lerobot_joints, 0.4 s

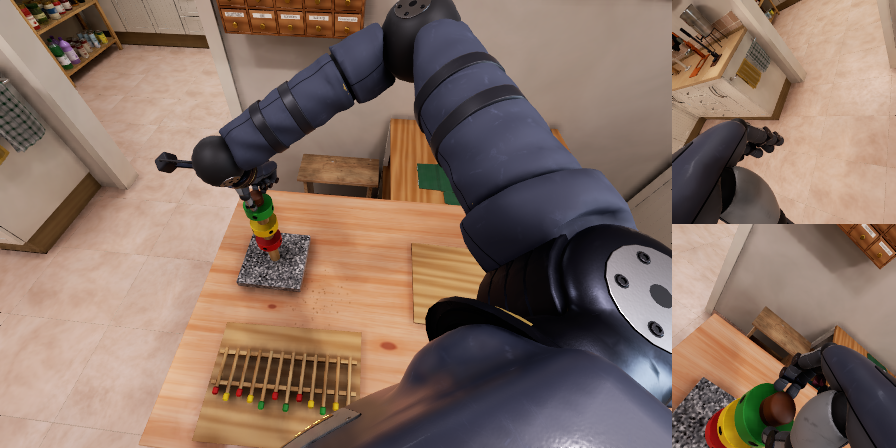R joints 102 26 -121 102 62 -81 123, 567 -151 289, 0 0 -100, 76 -65 1, 37, tips 15 21 124, 24 72 125, 6 72 125, -10 40 65, -22 39 58. L joints 55 68 -19 112 70 -97 28, 497 384 506, 0 0 -100, -100 0 0, 96, tips 15 12 123, 21 -106 124, 4 -106 125, -13 -107 122, -28 -104 102. Torso joints 807. Base. Head -35 53. Camera 111 -43 770, 49 -35 -80, -58 -81 0
{"right_j1.pos": 102.0, "right_j2.pos": 25.6, "right_j3.pos": -120.6, "right_j4.pos": 101.8, "right_j5.pos": 61.6, "right_j6.pos": -81.1, "right_j7.pos": 123.1, "right_grip.pos": 38, "right_thumb_x.pos": 14.8, "right_thumb_y.pos": 20.5, "right_thumb_z.pos": 124.2, "right_index_x.pos": 23.6, "right_index_y.pos": 72.4, "right_index_z.pos": 125.1, "right_middle_x.pos": 5.7, "right_middle_y.pos": 72.3, "right_middle_z.pos": 124.8, "right_ring_x.pos": -9.8, "right_ring_y.pos": 40.0, "right_ring_z.pos": 64.8, "right_little_x.pos": -21.6, "right_little_y.pos": 39.0, "right_little_z.pos": 58.3, "left_j1.pos": 54.5, "left_j2.pos": 67.7, "left_j3.pos": -19.4, "left_j4.pos": 112.3, "left_j5.pos": 70.1, "left_j6.pos": -97.4, "left_j7.pos": 28.2, "left_grip.pos": 100, "left_thumb_x.pos": 15.1, "left_thumb_y.pos": 12.0, "left_thumb_z.pos": 123.1, "left_index_x.pos": 21.1, "left_index_y.pos": -105.7, "left_index_z.pos": 124.2, "left_middle_x.pos": 4.0, "left_middle_y.pos": -106.2, "left_middle_z.pos": 125.3, "left_ring_x.pos": -12.5, "left_ring_y.pos": -106.9, "left_ring_z.pos": 121.5, "left_little_x.pos": -28.1, "left_little_y.pos": -104.4, "left_little_z.pos": 102.2, "t1.pos": 806.8, "forward.pos": 0.0, "left.pos": 0.0, "turn_left.pos": 0.0, "pan.pos": -35.5, "tilt.pos": 53.2}

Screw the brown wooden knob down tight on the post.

{"right_j1.pos": 105.4, "right_j2.pos": 37.8, "right_j3.pos": -125.2, "right_j4.pos": 108.8, "right_j5.pos": 50.8, "right_j6.pos": -52.6, "right_j7.pos": 87.9, "right_grip.pos": 38, "right_thumb_x.pos": 14.9, "right_thumb_y.pos": 20.1, "right_thumb_z.pos": 124.2, "right_index_x.pos": 23.6, "right_index_y.pos": 71.6, "right_index_z.pos": 125.4, "right_middle_x.pos": 5.7, "right_middle_y.pos": 72.7, "right_middle_z.pos": 124.8, "right_ring_x.pos": -9.8, "right_ring_y.pos": 40.1, "right_ring_z.pos": 66.0, "right_little_x.pos": -21.4, "right_little_y.pos": 39.2, "right_little_z.pos": 59.1, "left_j1.pos": 54.8, "left_j2.pos": 67.6, "left_j3.pos": -19.5, "left_j4.pos": 112.2, "left_j5.pos": 70.1, "left_j6.pos": -97.6, "left_j7.pos": 28.2, "left_grip.pos": 100, "left_thumb_x.pos": 15.1, "left_thumb_y.pos": 12.0, "left_thumb_z.pos": 123.1, "left_index_x.pos": 21.1, "left_index_y.pos": -105.7, "left_index_z.pos": 124.2, "left_middle_x.pos": 4.0, "left_middle_y.pos": -106.2, "left_middle_z.pos": 125.3, "left_ring_x.pos": -12.5, "left_ring_y.pos": -106.9, "left_ring_z.pos": 121.5, "left_little_x.pos": -28.1, "left_little_y.pos": -104.4, "left_little_z.pos": 102.2, "t1.pos": 805.8, "forward.pos": 0.0, "left.pos": 0.0, "turn_left.pos": 0.0, "pan.pos": -35.3, "tilt.pos": 53.2}
